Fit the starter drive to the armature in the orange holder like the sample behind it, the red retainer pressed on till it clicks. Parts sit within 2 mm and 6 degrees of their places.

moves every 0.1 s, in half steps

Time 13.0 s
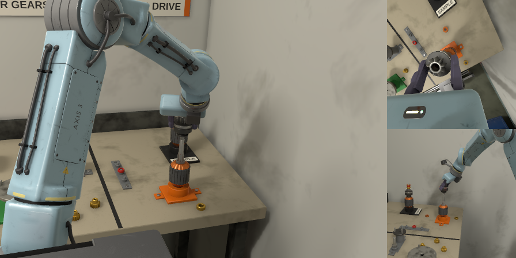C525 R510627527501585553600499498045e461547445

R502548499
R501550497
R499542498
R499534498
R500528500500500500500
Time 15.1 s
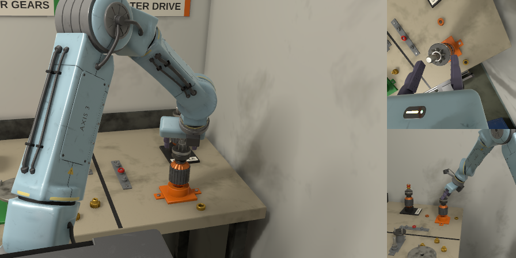C525 R511636522502585553600499498055e464547445

R525512449498500501500
R536562457496498502500
R537590463496498502500
R531596470
R527594472496500502500
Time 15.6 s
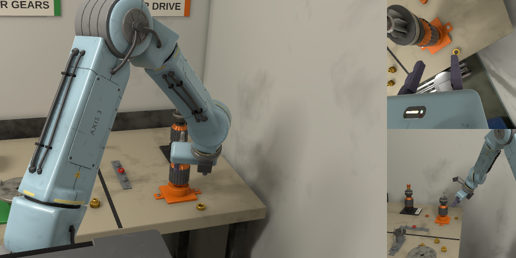C525 R519651511501586552600500499055e474551447

R522576476e552530522
R514552486e539522512
R508528493
hold
hold
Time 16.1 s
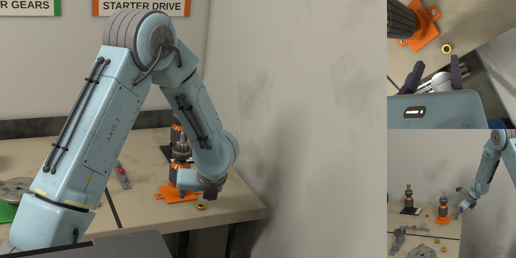C525 R522664508500586551600500499055e483556450

R500500500
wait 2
R500508504498498501478
R500518511
R501530519500500500500
R501536523
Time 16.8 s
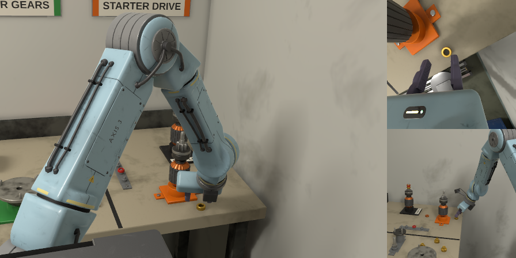C525 R522667510500587550600500500035e484558453

R501534519
R501524513
R500510506
hold
hold
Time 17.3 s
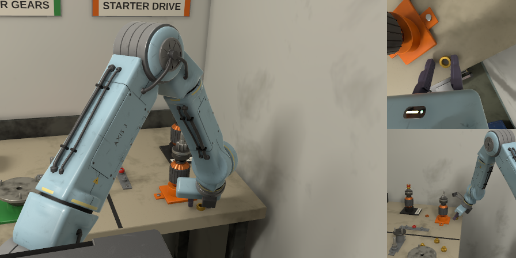C525 R522673513500586550600500500033e486562457

R500500500
R500500500500500500467
hold
hold
hold
hold
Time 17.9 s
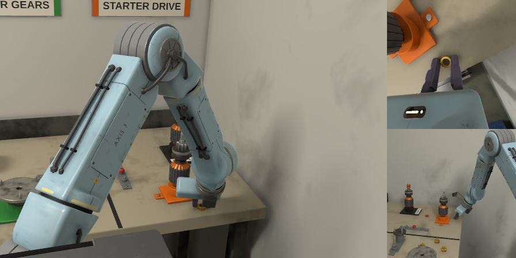C525 R522673513500586550600500500022e486562457

hold
hold
R499490498
R498476494
R492456490
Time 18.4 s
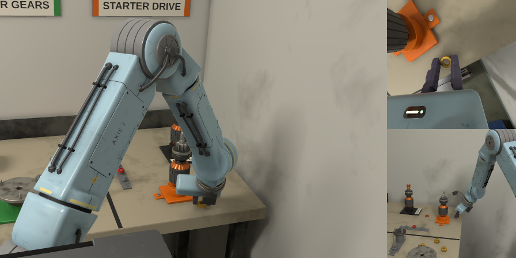C525 R522669512500586550600500500022e485561456

R484436492
R471420492500502500500
R465412493
R462410498
R464410506500502500500
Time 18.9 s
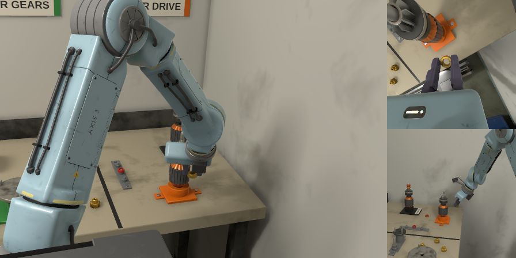C525 R514646511500586550600500499022e471549445

R467412520
R471416534500502500500
R477428544
R484444545500502500500
R492460538
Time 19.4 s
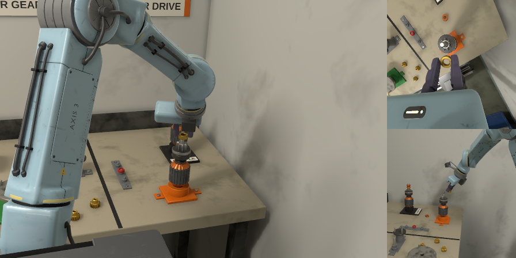C525 R507627520501587550600500497022e460544440

R495476526
R499490513
hold
hold
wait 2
R499502509
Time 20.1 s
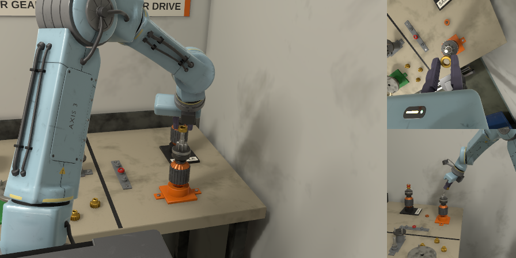C525 R507625523501587550600500497022e459545441

R500504517
R500504522499500498500
R501504519
R501508513
R502514504
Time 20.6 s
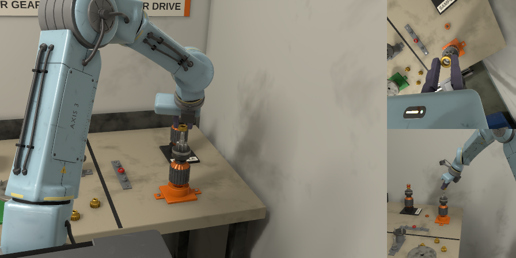C525 R507627527502587550600499497022e459547445

R500518500
R499522498
R500526500
R500526500
R500524500
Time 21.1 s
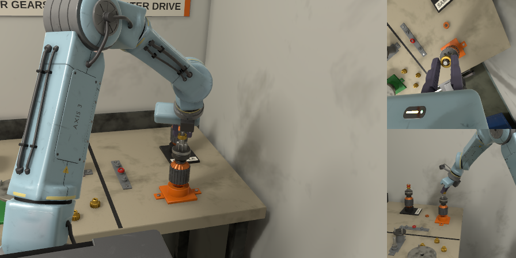C525 R507633527502587550600499497022e461548447

R500520500
R499512498
hold
hold
R500500500
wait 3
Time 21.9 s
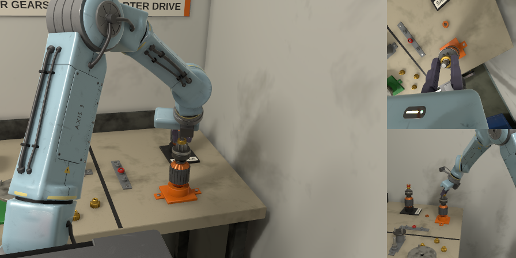C525 R507635527502587550600499497022e461549448

R500500500500500500510
R500500500500500500507
hold
hold
R501496497
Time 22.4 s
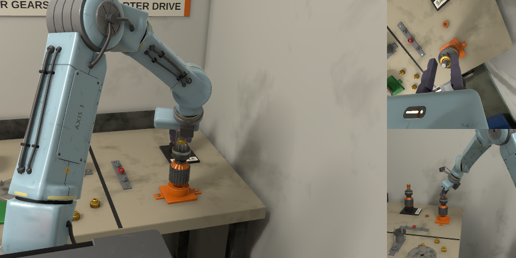C525 R507635527502587550600499497029e461549448

R503486490
R499470487
R488450487
R470444499500498500500
R437462521500496500500
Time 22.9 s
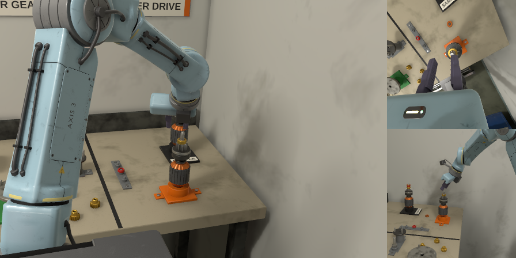C525 R503624525502586550600499498029e458545442

R411492541500494500500
R403518548500494500500
R412538543500494500500
R423562538502494499500
R437582530503494501500
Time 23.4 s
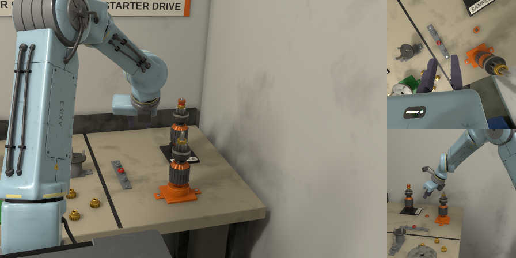C525 R479634537499586551600499504029e448548447

R449594523501494502500
R458594519500494500500
R465592514
R472578511500496500500
R483554507
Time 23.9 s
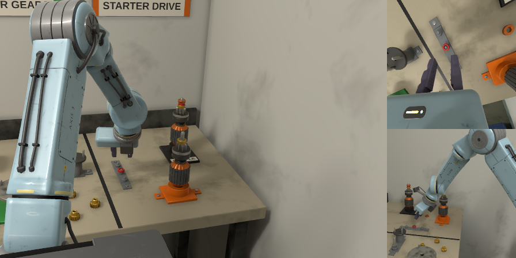C525 R469658542496586550600500508029e450557460

R491532504
R496514502
hold
hold
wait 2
R499508507
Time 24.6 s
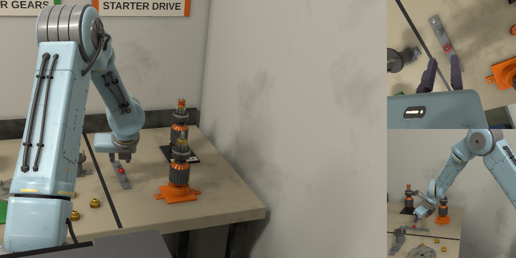C525 R468661542496586551600500508029e452559462

R497518514
R496530521
R496536523
R499534520
R499524513
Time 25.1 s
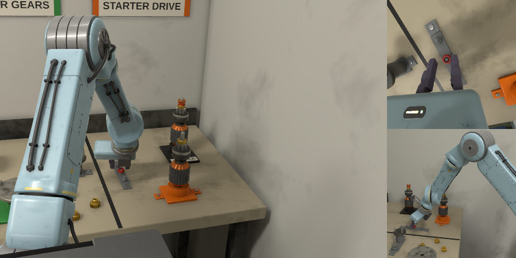C525 R467669547496586551600500508029e454564468

R499512507
hold
hold
hold
R500500500503500501471
hold
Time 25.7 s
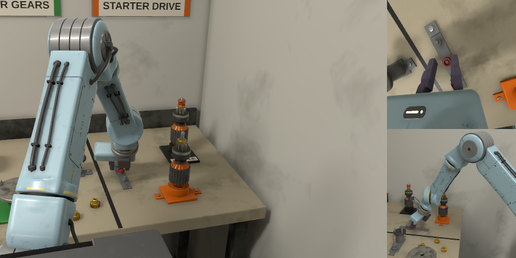C525 R467670548496586551600500508028e455565469

R500500500500500500500
R498500501
hold
hold
R500498500
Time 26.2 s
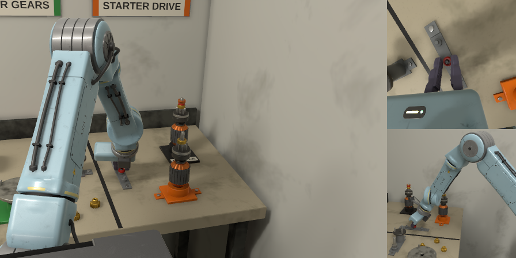C525 R467670548496586551600500508017e455565469

R500488500
R503474497
R514454486
R525440472500502500500
R535430460500504500500
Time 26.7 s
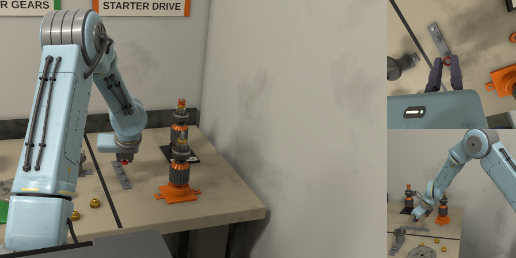C525 R470661545496586552600500508017e452560464

R543426452500506500500e504452440
R546424449500506500500
R548424448498506501500
R549428452498506501500
R556428453500506500500
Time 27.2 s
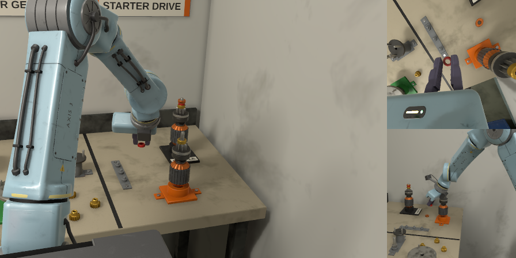C525 R483640531499586551600500503017e453548447

R565434458500506500500
R574440463500506500500
R574456476500506500500
R573470488
R556486499500502500500
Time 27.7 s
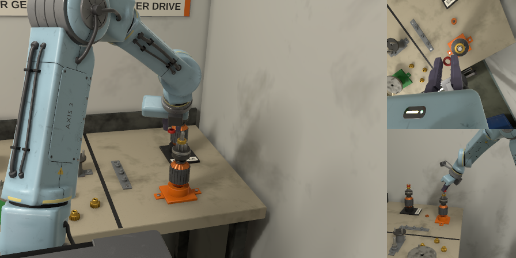C525 R502626523501586552600500498017e458544439

R536496503500502500500
R516498502
hold
R500500500
hold
hold
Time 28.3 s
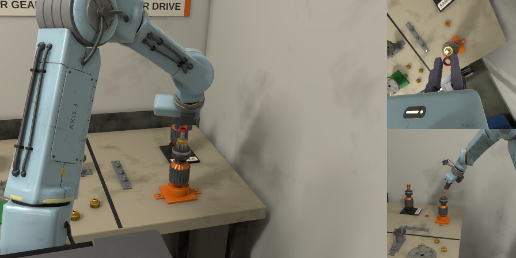C525 R507625523501586552600500497017e460545440

R499502509
R500502517
R500504522501500497500
R499504518
R498506512
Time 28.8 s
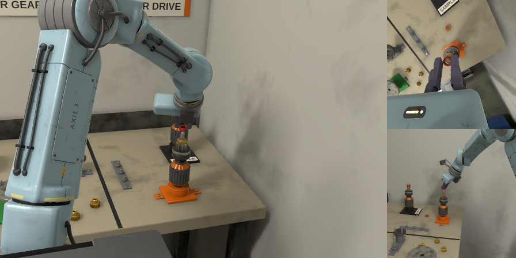C525 R506626527502585552600499497017e459546443

R500510504
R502512499
R499514498
R500516500
R500518500
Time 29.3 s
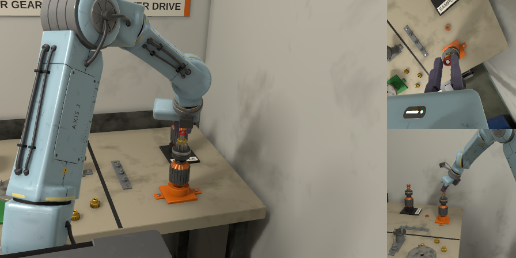C525 R506630527502585552600499497017e460547445

R500518500
R499516498
hold
R500504500
hold
hold
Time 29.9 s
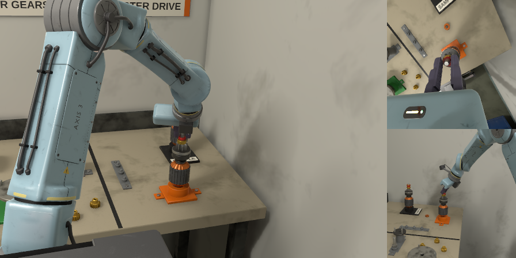C525 R506632527502585552600499497017e461548446

R500500500500500500510
R500500500500500500506
hold
hold
R500498500
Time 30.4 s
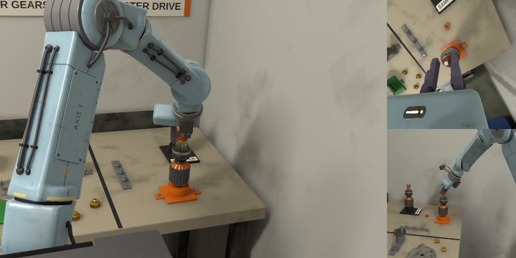C525 R507633527502585552600499497023e461548446

R501494502
R501492502
R503492501
R503494501
R500496500
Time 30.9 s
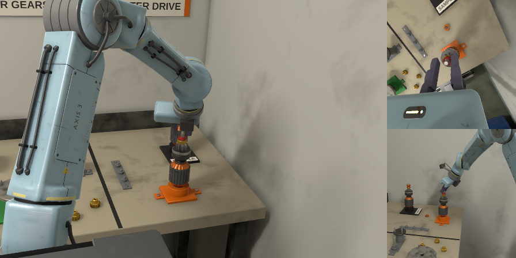C525 R507631528502585552600499497023e461548446

hold
hold
hold
R500500500500500500489
hold
hold
